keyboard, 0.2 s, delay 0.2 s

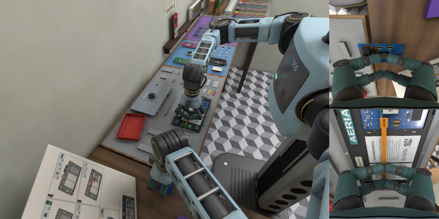R 76 582 491, -4 100 -8, 91 0 -41, 0, tips 19 -7 108, 19 7 108, -19 6 108, -19 -5 108. L -35 555 216, -13 99 5, -41 -1 -91, 8, tips 19 12 109, 19 -12 109, -19 -6 107, -19 6 107. Base. Camera 586, -4 73 68, 100 5 0

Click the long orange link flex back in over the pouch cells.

R> r4 L> x8
